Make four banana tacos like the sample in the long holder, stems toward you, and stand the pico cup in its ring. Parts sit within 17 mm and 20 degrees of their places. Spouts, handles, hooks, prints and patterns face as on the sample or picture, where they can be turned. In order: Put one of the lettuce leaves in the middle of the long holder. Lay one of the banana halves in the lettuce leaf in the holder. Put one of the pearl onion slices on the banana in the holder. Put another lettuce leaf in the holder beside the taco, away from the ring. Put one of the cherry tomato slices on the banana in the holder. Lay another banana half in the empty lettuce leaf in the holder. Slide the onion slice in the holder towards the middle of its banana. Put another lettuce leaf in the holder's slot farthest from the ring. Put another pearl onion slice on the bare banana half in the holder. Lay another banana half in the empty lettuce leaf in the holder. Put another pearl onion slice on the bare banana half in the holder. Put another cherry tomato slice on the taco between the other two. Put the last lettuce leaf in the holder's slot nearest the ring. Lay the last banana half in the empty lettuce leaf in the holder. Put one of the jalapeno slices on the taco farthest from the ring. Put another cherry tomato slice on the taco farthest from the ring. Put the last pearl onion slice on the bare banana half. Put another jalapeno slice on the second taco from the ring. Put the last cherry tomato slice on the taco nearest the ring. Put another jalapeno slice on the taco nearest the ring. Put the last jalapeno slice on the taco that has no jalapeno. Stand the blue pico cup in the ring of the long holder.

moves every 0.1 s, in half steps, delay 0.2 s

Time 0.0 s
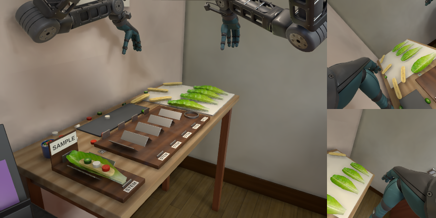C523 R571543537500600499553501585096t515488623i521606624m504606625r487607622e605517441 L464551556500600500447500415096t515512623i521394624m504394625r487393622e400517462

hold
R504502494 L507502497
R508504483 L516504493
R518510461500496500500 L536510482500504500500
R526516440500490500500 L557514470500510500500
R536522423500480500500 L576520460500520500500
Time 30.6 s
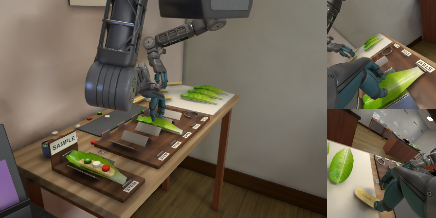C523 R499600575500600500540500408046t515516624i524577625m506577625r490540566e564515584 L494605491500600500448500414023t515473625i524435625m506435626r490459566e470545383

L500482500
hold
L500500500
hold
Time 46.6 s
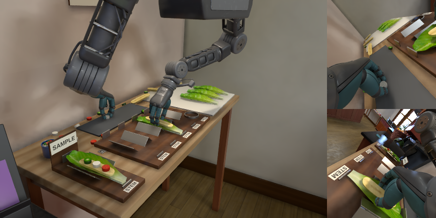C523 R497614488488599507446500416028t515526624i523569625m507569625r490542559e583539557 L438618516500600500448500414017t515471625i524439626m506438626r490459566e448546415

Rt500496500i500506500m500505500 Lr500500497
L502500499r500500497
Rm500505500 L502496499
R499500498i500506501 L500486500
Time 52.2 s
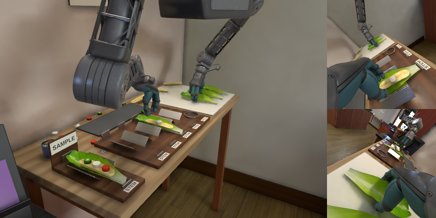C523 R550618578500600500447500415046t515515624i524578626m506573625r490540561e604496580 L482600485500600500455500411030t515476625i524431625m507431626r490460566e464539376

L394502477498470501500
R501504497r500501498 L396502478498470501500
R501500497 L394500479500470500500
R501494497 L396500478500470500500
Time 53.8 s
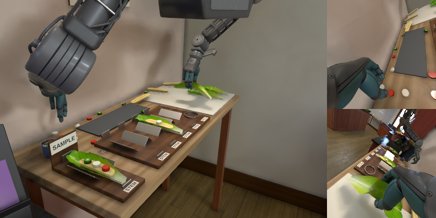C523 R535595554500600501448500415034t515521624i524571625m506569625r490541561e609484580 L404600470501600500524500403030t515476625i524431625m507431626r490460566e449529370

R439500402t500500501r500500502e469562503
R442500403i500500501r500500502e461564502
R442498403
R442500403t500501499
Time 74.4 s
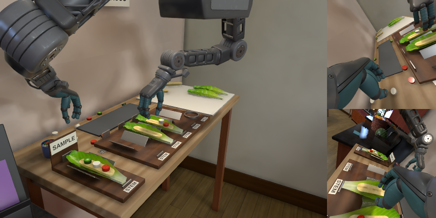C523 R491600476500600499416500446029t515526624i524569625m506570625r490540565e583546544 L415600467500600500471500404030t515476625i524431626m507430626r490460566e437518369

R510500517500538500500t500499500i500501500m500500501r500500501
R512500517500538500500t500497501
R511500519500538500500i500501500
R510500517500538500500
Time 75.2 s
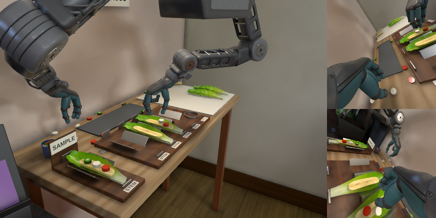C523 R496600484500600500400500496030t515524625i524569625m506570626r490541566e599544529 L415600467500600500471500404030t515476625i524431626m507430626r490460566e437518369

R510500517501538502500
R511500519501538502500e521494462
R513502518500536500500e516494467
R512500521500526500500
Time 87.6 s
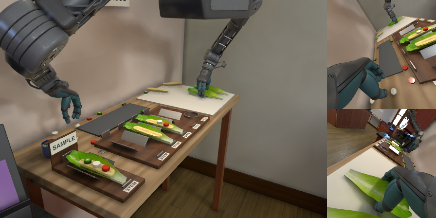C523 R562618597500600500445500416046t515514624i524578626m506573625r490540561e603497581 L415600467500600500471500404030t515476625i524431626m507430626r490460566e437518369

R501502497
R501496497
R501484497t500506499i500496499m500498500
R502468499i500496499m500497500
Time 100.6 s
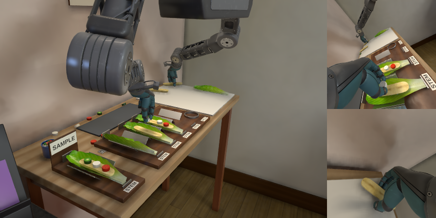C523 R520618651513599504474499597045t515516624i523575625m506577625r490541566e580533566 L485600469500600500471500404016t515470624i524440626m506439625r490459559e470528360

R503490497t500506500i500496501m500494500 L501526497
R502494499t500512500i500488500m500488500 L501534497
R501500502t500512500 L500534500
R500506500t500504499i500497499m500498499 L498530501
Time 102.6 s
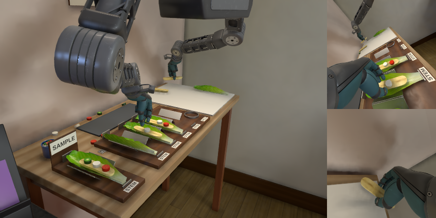C523 R520604648513599504473500596027t516526624i524567626m506567625r490542559e588529567 L480601464500600500466500406020t515470624i524436625m506435625r490460566e462522358

R481484432500468500500 L444500453500526500500t500501500i500500501
R481496428499466498500e541476499 L460502465500518500500i500501500
R481498428500464500500e535476500 L473500479
R482500429498466501500e531480497 L488500492
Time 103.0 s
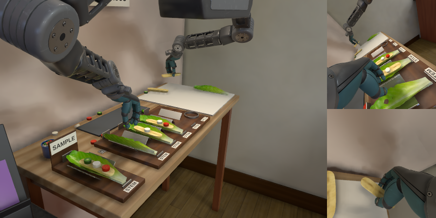C523 R516599634513599507454500589027t516526624i524567626m506567625r490542559e598525566 L469600454500600500449500414020t515471624i524436626m506436625r490460566e444509357

R484500435498470501500e525484498 L497500497
R486500449498482501500e514490498
R492500466500492500500
R495500485
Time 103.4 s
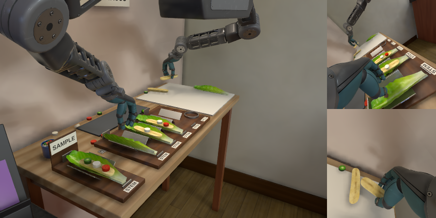C523 R513599621511599509437500578027t516526624i524567626m506567625r490542559e603522565 L467600453500600500448500414019t515471624i524436625m506436625r490460566e443507357

hold
hold
hold
R499500487500498500500 L501514497
R496500471 L500528496500502500500
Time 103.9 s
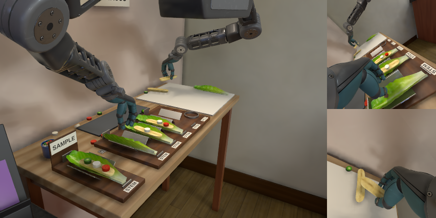C523 R512599619511599509436500577027t516526624i524567626m506567625r490542559e603522565 L467600453500600500448500414019t515471624i524436625m506436625r490460566e443507357

R493500444500492500500 L499540494
R487500422500484500500 L498544495
R487500412500472500500 L497538493
R487500412500466500500 L497528493
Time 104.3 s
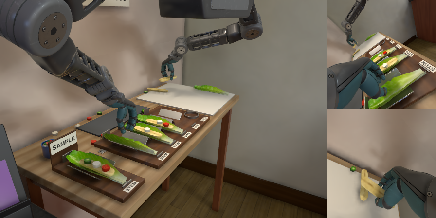C523 R511599611510599510433500574027t516526624i524567626m506567625r490542559e605522562 L467606453500600500448500415019t515471624i524436625m506436625r490460566e444511358

R488500418500462500500 L495522494
R488500420498462501500 L495520494
R489498422498462501500 L498516495
R487498422500462500500 L501514497
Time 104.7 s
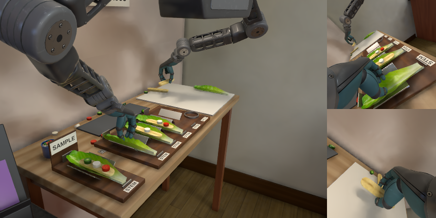C523 R508600593508599512417500556027t516526624i524567626m506567625r490542559e609519562 L466612451500600500448500415019t515471624i524436625m506436625r490460566e445513359

R487500422500460500500 L503512501
R487500422500460500500 L504510505t499504501
R490500423500462500500 L506508508t499505502
R489500422498462501500 L507506510t499505502m500499500
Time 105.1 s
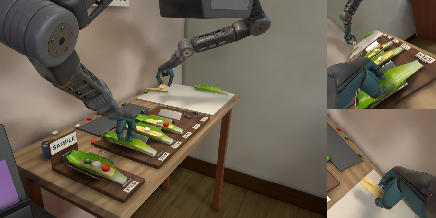C523 R505599577504599514405500531027t516526624i524567626m506567625r490542559e610516564 L467614451500600500448500415016t515468623i524436625m506436625r490460566e446514360

R490500423497462499500 L508506512m500498501
R488498424500462500500 L508506512
R489498426500462500500 L506500508i500497501m500498501
R490498423500462500500 L504494505
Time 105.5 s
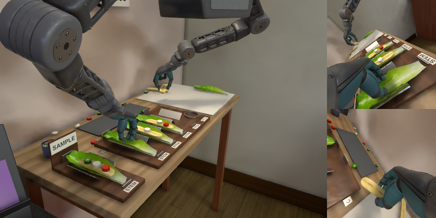C523 R502600561501599514400500504027t516526624i524567626m506567625r490542559e608516566 L468614453500600500448500415021t515474625i523438625m506437625r490460566e447516360

R489498426500462500500 L503484501t500496499i501496501
R489500422500462500500 L499472498
R487498422498462501500 L498456495i501500500
R487498422498462501500 L497442497i500501500m500501500
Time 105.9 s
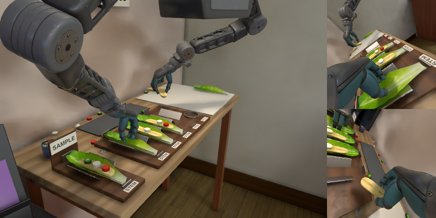C523 R500600545497599514403500476027t516526624i524567626m506567625r490542559e605518567 L468612454500600500448500415022t515472625i524435626m506435626r490460566e446515359

R488500424500462500500 L497446499
R488500424500460500500 L499460498
R488500424499460498500 L501480497
R488500424499462498500
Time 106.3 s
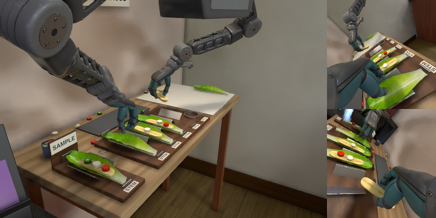C523 R497599529493599513413500451027t516526624i524567626m506567625r490542559e599522568 L468602453500600500448500415021t515471625i524435626m506436626r490460566e442507357

R488500420500462500500
R487500416500464500500t499505499i499497499m500498500
R486498414500470500500
R486498414498478501500 L498500501
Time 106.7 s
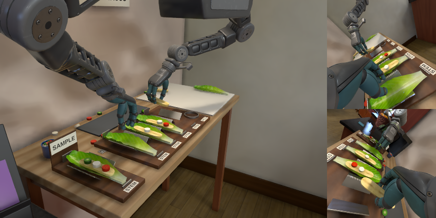C523 R495600513490599510430500428027t516526624i524567626m506567625r490542559e590529567 L468600453500600500448500415020t515471625i524436626m506436626r490460566e442507357

R490500434500488500500
R495500459500494500500
R498500481
hold
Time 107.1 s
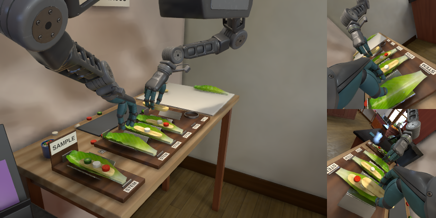C523 R492600497489599509441500420027t515526624i523567625m506568626r490542559e583536562 L468600453500600500448500415020t515471625i524436626m506436626r490460566e442507357

hold
hold
R495498489 L492500506t500505500i500495500m500495500
R488498473 L478500514500498500500
R477500444500498500500 L456500528500496500500e499522513
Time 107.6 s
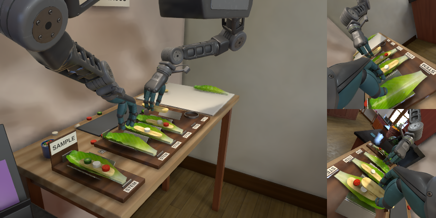C523 R492600496489599508441500419027t515526624i523567625m506568626r490542559e583536561 L468600453500600500448500415020t515471625i524436626m506436626r490460566e442507357

R470500422500496500500 L437500541500494500500
R464498404500494500500 L422500552500490500500
R461498397500494500500 L414500558500486500500
R459498393500494500500 L410500559500486500500
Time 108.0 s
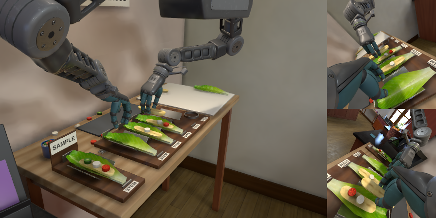C523 R487600483489599508443500418027t514526624i523567625m506568626r490542559e575544551 L458600460500600500451500413030t515476625i524431626m506431626r490460566e441512361

R460498395500494500500t501505499 L412498559500486500500
R462498401498494501500 L410498559500486500500
R467500412498494501500 L411500561501486502500
R475500434 L413500561501486502500
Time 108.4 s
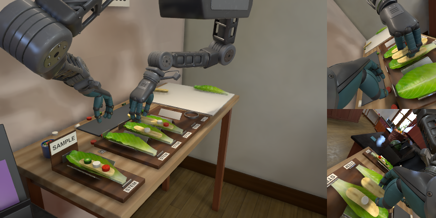C523 R478599461488599508446500416027t515526624i523567625m506568626r490542559e562551535 L440600472500600500460500409030t515476625i524431626m506431626r490460566e439521370

R484498459 L414500558500486500500
R494500481500500500500 L420500555500488500500
L430500549500492500500
L450500535
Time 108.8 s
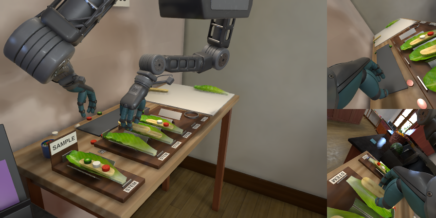C523 R473599449488599507448500415027t515526624i523567625m506568626r490542559e556553527 L421600484501600500469500405030t515476625i524431626m506431626r490460566e436528382

L469500523501498502500
R500498500 L485502511
hold
L499500498
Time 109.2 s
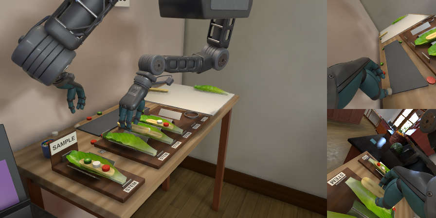C523 R473600449488599507448500415027t515526624i523567625m506568626r490542559e556553527 L412600491500600500471500404030t515476625i524431626m506431626r490460566e434530389

Rt501505499m500497498
hold
hold
Lt500501500i499498500m500500499
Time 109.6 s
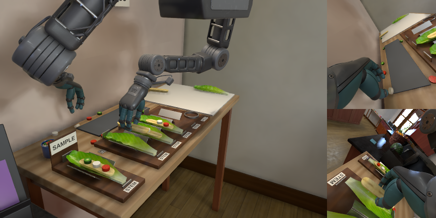C523 R473599449488599507448500415027t515526624i523567625m506567625r490542559e556553527 L412600491500600500472500404030t515476625i524431626m506431626r490460566e434530388

Lt500508501i498489502m499508494
Lt500521502i497476502m499522477
Lt500531499i494471499m500523462
Lt500528497i493475496m501515461
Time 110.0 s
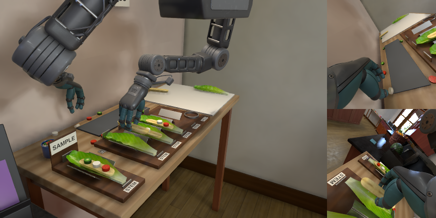C523 R473599449488599507448500415027t516526624i523567625m506567624r490542559e556553528 L412600491500600500472500404035t515480625i523424627m505435622r490460566e434530388

Lm501506475
Lm500502489
Lm500501494
Lm500500495
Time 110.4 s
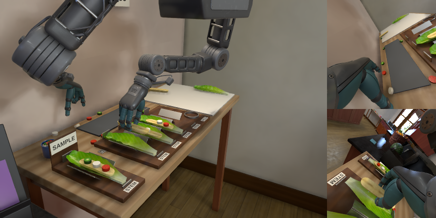C523 R473599449488599507448500415027t516526624i523567625m506567624r490542559e556553528 L412600491500600500472500404069t515510623i516395624m506456580r490460566e434530388

R500506500 Lt500484501i499511501
R497516499500502500500
R497530497500504500500 Lt501485501i500515501
R494546496500506500500 Lt500488500i500513500
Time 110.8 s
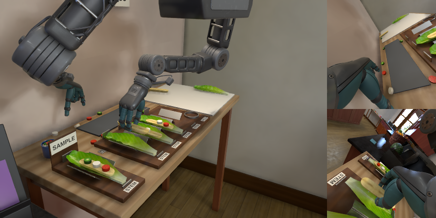C523 R473600449488599507448500415027t516526624i523567625m506567624r490542559e556553527 L412600491500600500472500404060t515504624i515401625m506457574r490460566e434530388

R494550496500506500500 Lt500486500i500513500
R497542497 Lt500487500i500512500
R497530499 Lt500489500i500512500
R498524501 Lt500499500i500504500
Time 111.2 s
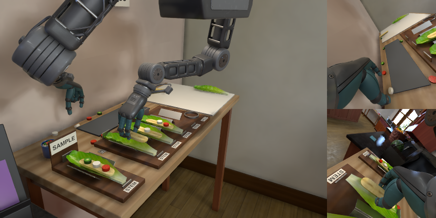C523 R472609448488599508445500417027t516526624i523567625m506567624r490542559e556553525 L412600491500600500472500404035t515487625i515417625m506457574r490460566e434530388

R500518500t500503500i500499500m500499500 Lt500497499i500505499m500500497r500500497
R499510498t500501500i500499500m500499500 Lt500498500i500504500m500499500r499500500
R502508499t500498500i500503500m500503500 L500500500t500498500i500503500r499500500
Rt500497499i500506500m500506500 Lt501496500i501505500m500500499r500500499
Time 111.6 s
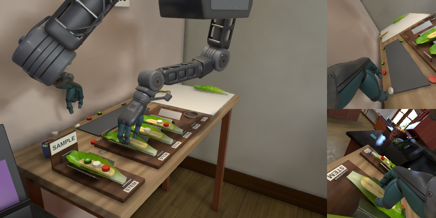C523 R472613448488599507445499417027t515524624i523566625m506566624r490542559e556553524 L412600491500600500472500404025t515481624i515425625m506457573r490460565e434530388

Rt500497500i500507501m500507501 Lt500499500i500501500m500500501r501500501
Ri500507501 Lt500495499i500505499m500500499r501500499
R499502498t500498500i500507501m500507502 Lt500501500i500499500m500500502r500500502
R499498498i501508501m500508502 Li500499500
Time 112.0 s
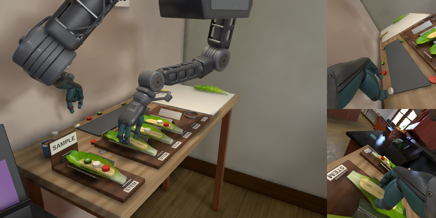C523 R472614448488599507445499417032t515521624i523567625m506567623r490542559e556553524 L412600492500600500472500404020t515478624i516429625m506456573r490460565e434530388

R499490498i501509501m501509502
R499478498i501508501
R505460506t500490500i501519500m501517500r500499503
R512436523t500478500i500527498m500524499r500499505
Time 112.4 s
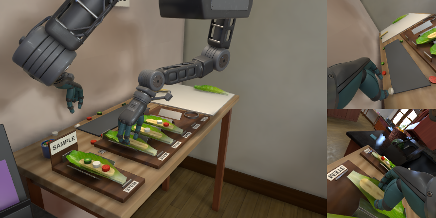C523 R472612448488599507445500417039t515520624i523573625m506574625r490542559e556553525 L412600491500600500472500404021t515478624i516428625m506457574r490460566e434530388

R527438547t500479500i500520499m500519499r500499505 L501508502
R543458573i500509500m499510500r500499504 L499520503501502502500
R556484591499500498500i500499501 L498538505501506506500
R560496600t500498500m500500501 L498556510502512510500
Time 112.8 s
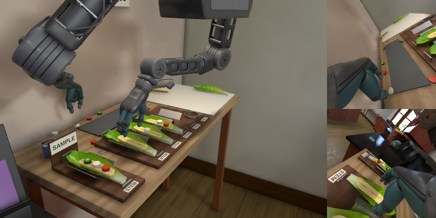C523 R476601454488599507445499417083t515500624i524599625m507597625r490541564e562552533 L411601491500600500472500404021t515478624i516428625m506457574r490460566e434531389

R559500598499500498500r500500501 L496564511502512510500
R558500597498498496500 L498560505
R559502598 L499548503502502504500
R557502599 L500538500
